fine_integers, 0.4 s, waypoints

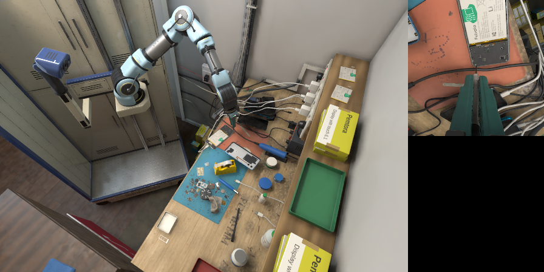R 632 -412 74, 21 4 -98, -20 98 0, 7. Camera 317 -1052 970, 14 56 -82, 96 -28 -3
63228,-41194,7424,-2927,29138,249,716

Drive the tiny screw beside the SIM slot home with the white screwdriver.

63521,-41694,7591,-13475,26174,1494,0
